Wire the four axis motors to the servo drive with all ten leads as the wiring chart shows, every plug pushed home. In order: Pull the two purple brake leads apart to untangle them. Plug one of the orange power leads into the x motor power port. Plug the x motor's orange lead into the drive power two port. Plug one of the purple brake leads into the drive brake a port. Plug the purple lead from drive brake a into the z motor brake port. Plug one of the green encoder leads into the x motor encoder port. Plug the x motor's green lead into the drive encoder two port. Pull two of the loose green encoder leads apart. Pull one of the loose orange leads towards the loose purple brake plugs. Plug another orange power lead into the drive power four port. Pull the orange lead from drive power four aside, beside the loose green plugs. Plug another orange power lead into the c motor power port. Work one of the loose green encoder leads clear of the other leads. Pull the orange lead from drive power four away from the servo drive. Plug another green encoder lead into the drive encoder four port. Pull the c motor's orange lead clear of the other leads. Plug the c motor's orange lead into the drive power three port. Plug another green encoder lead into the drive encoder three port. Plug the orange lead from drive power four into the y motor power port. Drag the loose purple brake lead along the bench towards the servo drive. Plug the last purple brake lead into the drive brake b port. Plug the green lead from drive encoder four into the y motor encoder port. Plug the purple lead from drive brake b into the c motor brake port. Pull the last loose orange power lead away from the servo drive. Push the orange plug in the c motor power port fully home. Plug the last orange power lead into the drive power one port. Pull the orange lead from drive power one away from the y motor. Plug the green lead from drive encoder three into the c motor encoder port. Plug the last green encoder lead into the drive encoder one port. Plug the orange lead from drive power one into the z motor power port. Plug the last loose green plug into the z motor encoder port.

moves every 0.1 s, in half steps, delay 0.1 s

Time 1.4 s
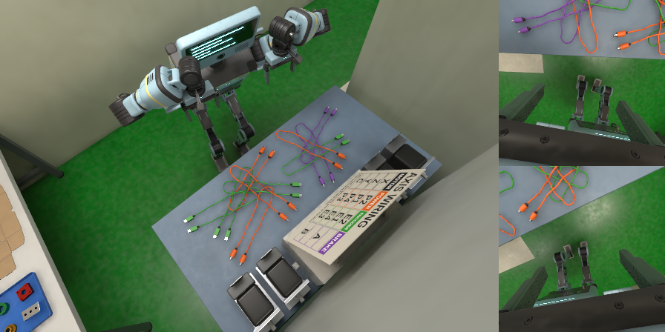C564 R442714412499600500413499451110e375696405 L517717456500600500413501451110e558698509

hold
R500496500 L500496500
R500486502e500486502 L500486502e497486503
R500472502e499472506 L498472501e497470505
R500460502e498460508 L498460501498500500500e495460505
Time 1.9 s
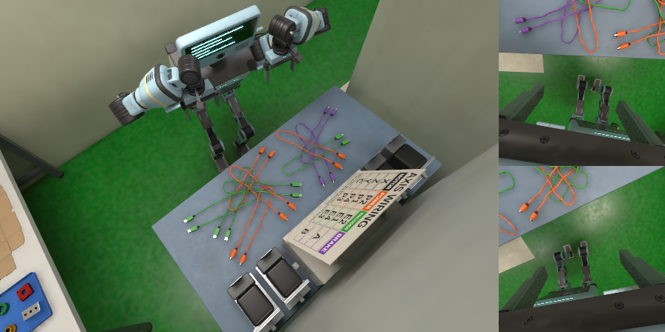C564 R442711412499600500413499451110e375693406 L517713456500600500413501451110e557695510

R500452502498500500500e500456508 L500452502e493456504
R500446502e501454511 L500446500e491452504
R500450500e500456508 L500452500e491456502
R498458500e499460506 L500458500e495458503
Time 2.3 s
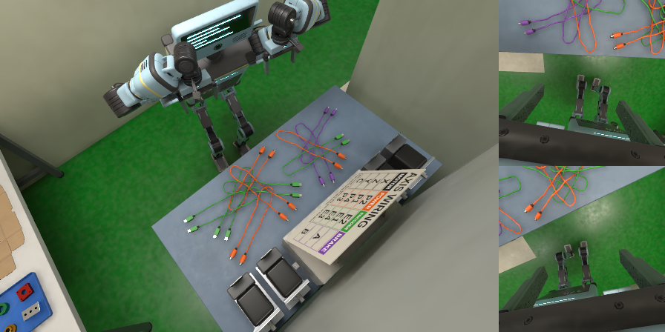C564 R442700412500600499413499451110e375683408 L516702456501600500413500451110e556685511

R500460500e499458506 L500458500e495458505
R500456500e498456508 L500456500e493456504
R500456500e498458508 L500456502e495458505
R500458500e499458506 L500458502e495458505
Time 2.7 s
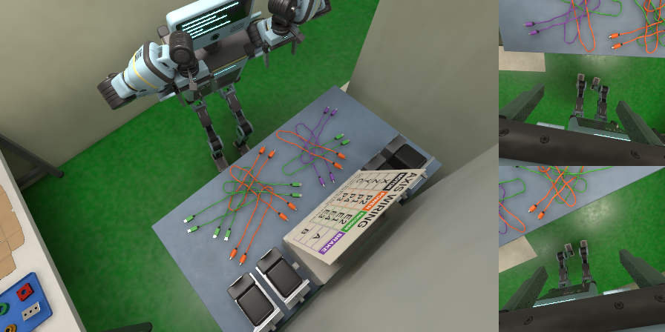C564 R442691412500600499413499451110e375676409 L516694456501600500413500451110e555678512

R500458500e499458506 L500458500e495458505
R500458500e499458506 L500460500e495458503
R500458500e499458506 L500458500e495458503
R500462500e499460504 L500460498e495458503
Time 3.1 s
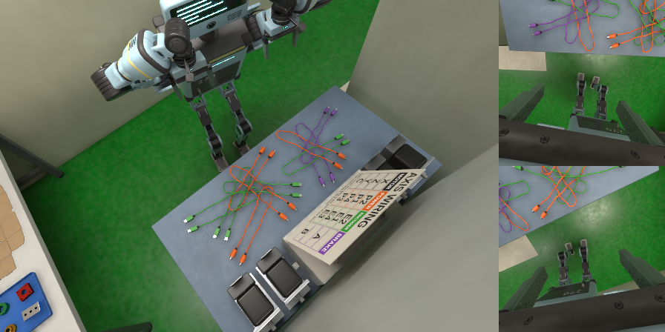C564 R442681412500600499413499451110e375664411 L516683457501600500413500451110e553666513

R500470498e497462503 L503470497e499462506
R503482497e496472501 L503484497e501472504
R503496495502500500500e498490500 L503498497502500500500
R501504496
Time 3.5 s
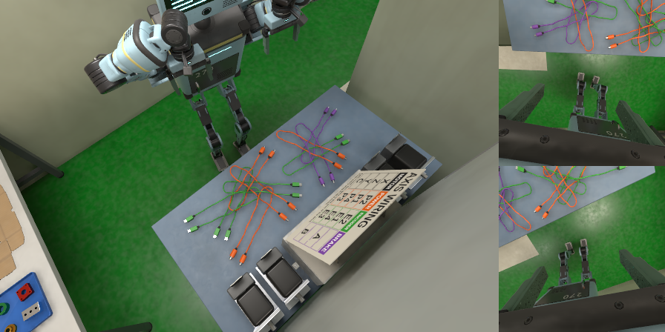C564 R442676412500600499413499451110e374658411 L517679456501600500413500451110e553660513

hold
hold
hold
hold
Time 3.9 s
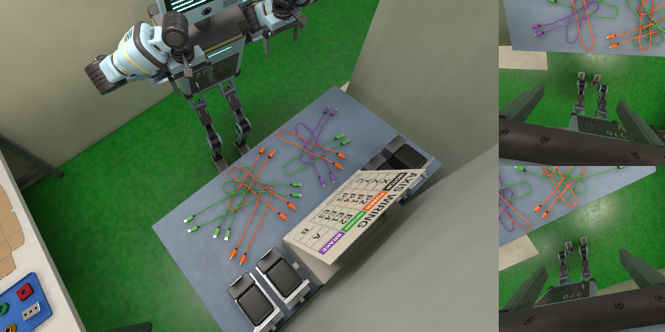C564 R442677412499600500413499451110e374659411 L517679456500600501413501451110e553661513

B507497504
B519493510
B532489517
R503504486 B543485523
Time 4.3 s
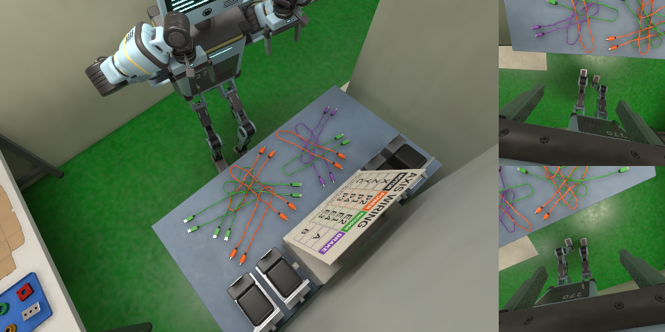C564 R446677406500600499414499448110e379658402 L519679452501600500414501449110e554661509

B551482527
B556480529
B557480530
B555481530
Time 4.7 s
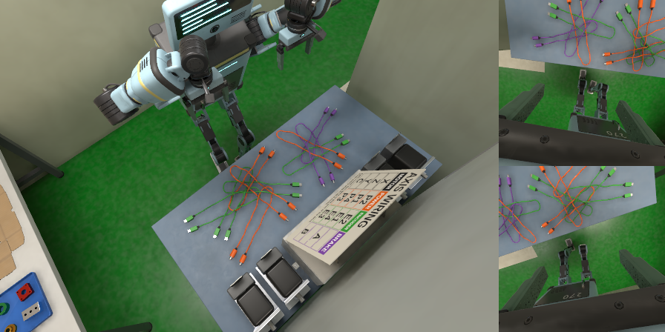C564 R459677385499600500418499442110e389658381 L528679436500600501418501442110e558661499

B550483527
B542486522
B531489517
B518493510
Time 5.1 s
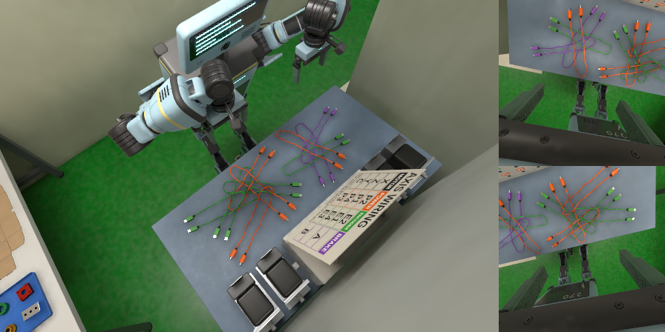C564 R474677365499600500423499436110e406658355 L539679422500600501423501436110e564661486

hold
hold
hold
hold
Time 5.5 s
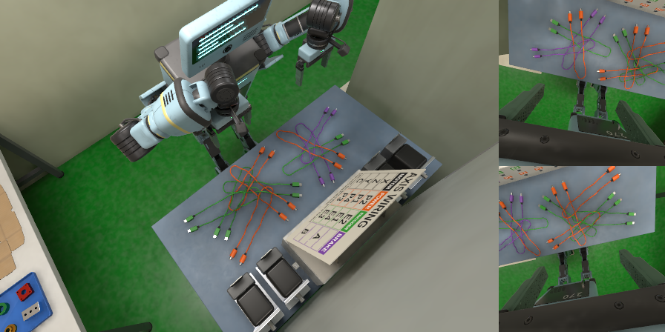C564 R475677364499600500424499435110e409658350 L540679421500600501424501435110e565661484

hold
hold
hold
hold
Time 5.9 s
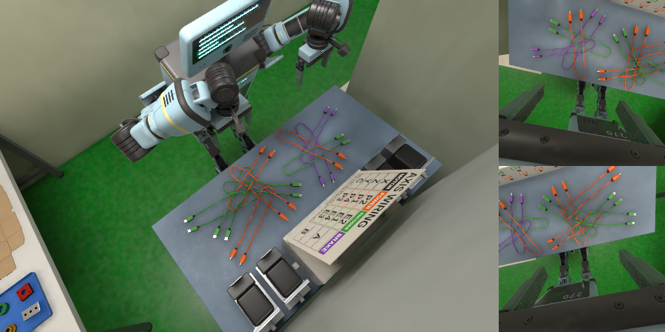C564 R476677363499600500424499435110e409658350 L540679421500600501424501435110e565661484

hold
R502502500
R506504501502502499500
R512506503503506495500
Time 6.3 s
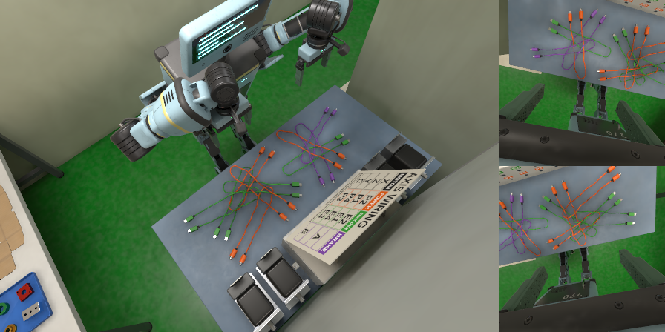C564 R476677363500600500424500435110e409658350 L540679421500600501424501435110e565661484

R515508506504508493500
R520510509506508491500 L500500500
R526512511509510490500
R532514514512514486500
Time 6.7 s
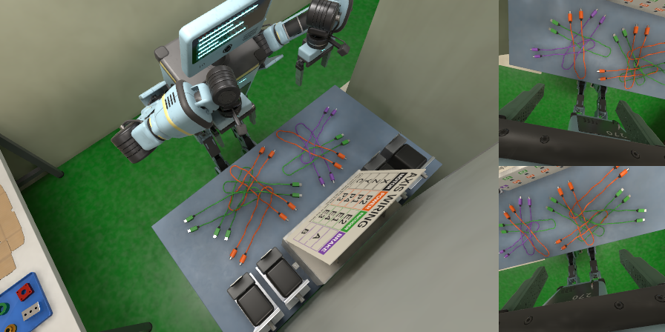C564 R481680365506600505419508441110e410660349 L540679421500600501424501435110e565661484

R535514517514516485500
R539514518516518483500
R542514521518520484500
R546512524523524483500
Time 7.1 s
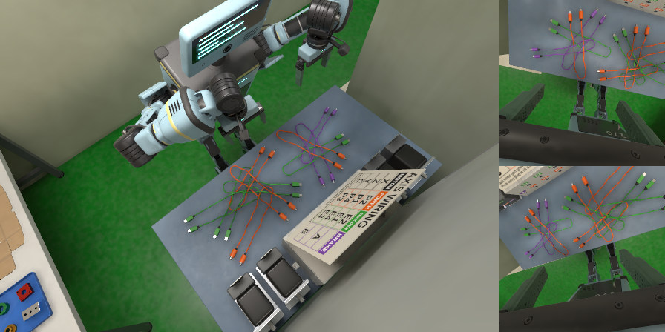C564 R488682369518598513415522453110e410662347 L540679421500600501424501435110e565661484

R548510524525526481500
R549508527528526480500
R552506529531528481500
R554502530537530482500
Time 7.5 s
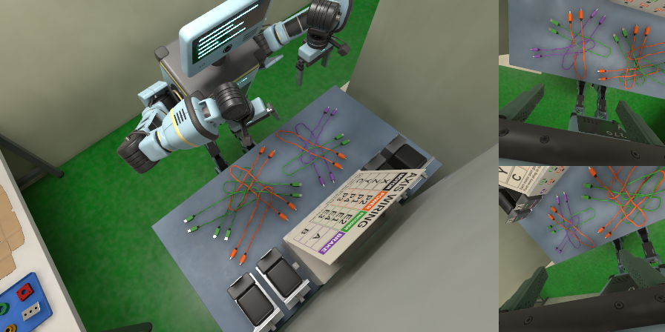C564 R499685375535590527412541476110e411666344 L540679421500600501424501435110e565661484

R554498530541532483500
R552494529545532484500
R552488529549532483500
R551482527553532484500
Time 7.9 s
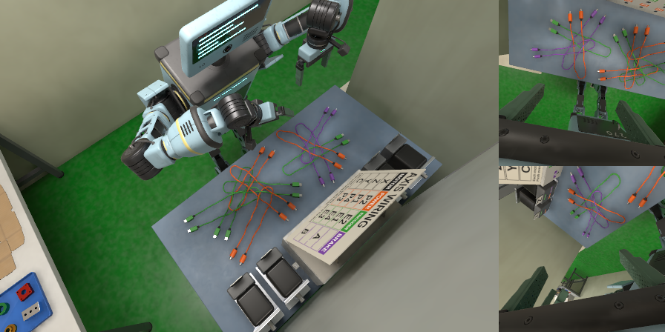C564 R512684382555570544417553518110e412674341 L540679421500600501424501435110e565661484

R548476524557532487500
R545472519560532490500
R542468512564532491500
R537464507568530490500
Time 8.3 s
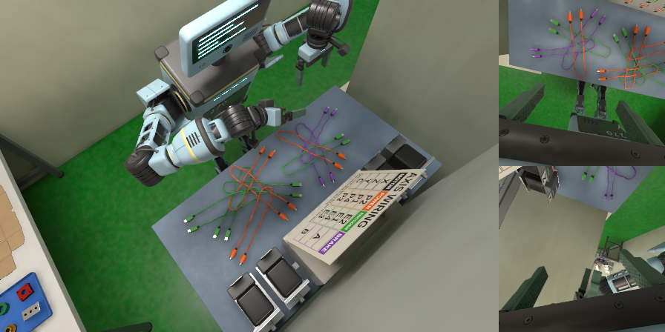C564 R522678387572543554431541560110e411679338 L540679421500600501424501435110e565661484

R533462500570528491500
R529460493574524491500
R524458485576522492500e499538487
R518458476578520492500e497540489
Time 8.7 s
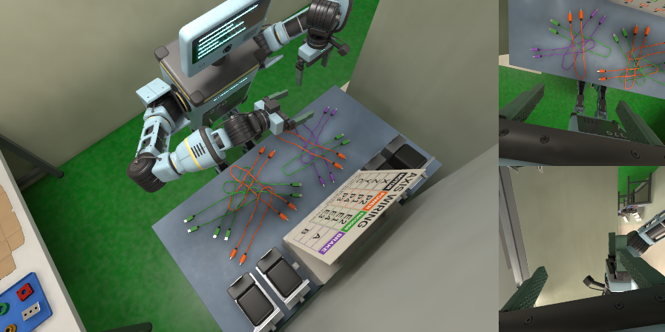C564 R528670386583512554445509583110e411684336 L540679421500600501424501435110e565661484

R512460470582516493500e497540489
R507466463587512497500
R509476457600508504500
R510490451611504511500
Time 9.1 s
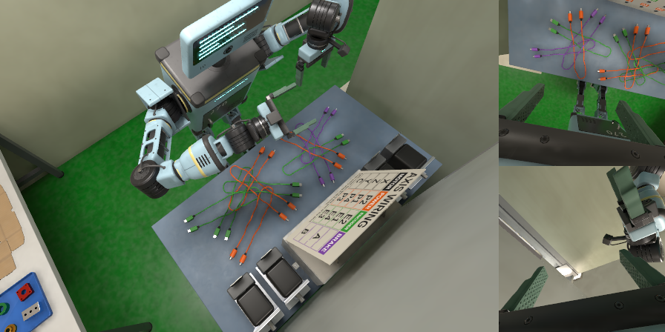C564 R531661378589476538455447572110e410694334 L540679421500600501424501435110e565661483

R514516442617504517500e501524496
R516536434621506518500e504518499
R515552430619508517500e505524497
R514578427615512520500e507526498
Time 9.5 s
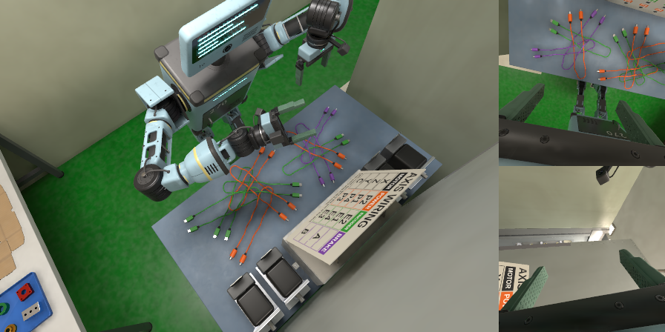C564 R534666366594467510466407512110e410698333 L540679421500600501424501435110e565660484

R509590430608516520500e503524497
R501600436602520519500e504520499
R493618445598526520500e504520499
R482622454590530520500e504514501
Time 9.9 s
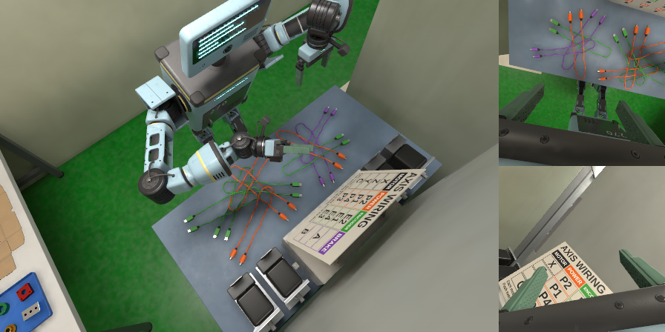C564 R534690349596491473476428435110e411705332 L540679421500600501424501435110e565661484

R474630463584532521500e500520498
R465626473577534521500e500518498
R459626484571536522500e506516501
R454614495563536522500e504512501
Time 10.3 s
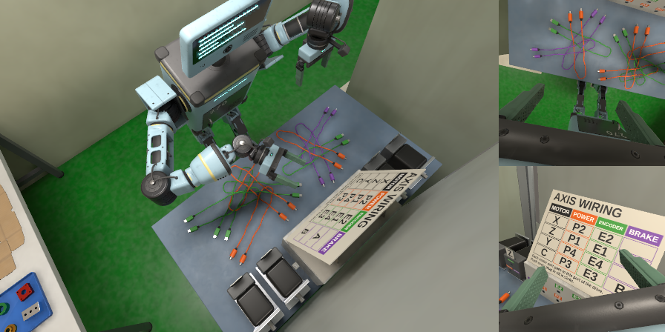C564 R527718343585528455463471412110e412709332 L540679421500600501424501435110e565661484

R448610504554534524500e502514500
R445602507548532524500e502514500
R444588511540532522500e504510501
R445576513534530521500e504510501
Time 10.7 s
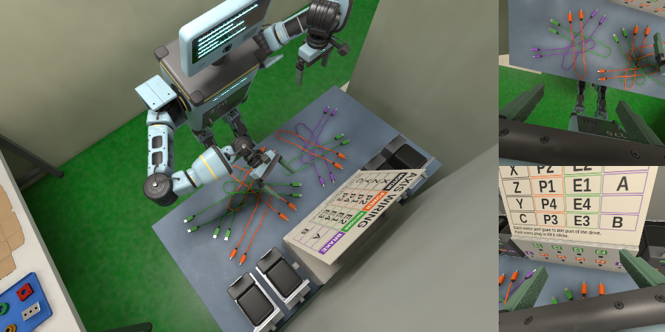C564 R517738344568555452447493416110e412711332 L540679421500600501424501435110e565661484

R447564516530528520500e502508500
R449556514524524520500e502508500
R455546514518520517500e502508500
R462538513515518514500e502506500
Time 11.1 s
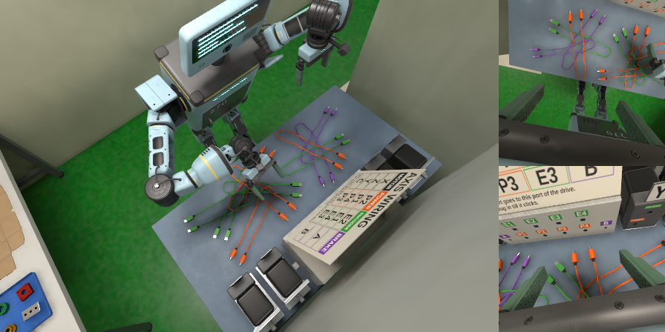C564 R504753348548575454430501429110e412714332 L540679421500600501424501435110e565661484

R469528511513514514500
R475520508510510511500
R482514506505508505500
R491508504503504503500
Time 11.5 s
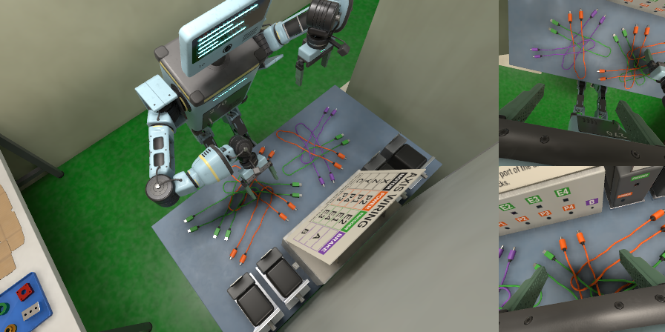C564 R498758350538581456424500435110e412715332 L540679421500600501424501435110e565661484

R498502501501502502500
hold
hold
R498502501
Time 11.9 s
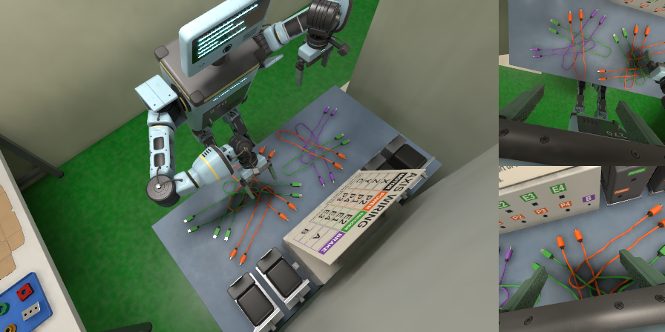C564 R498758350537582456423500436110e412715332 L540679421500600501424501435110e565661484

R490508508505500503500
R477518517510500509500
R457532533518500517500
R439544549527498523500e478510499
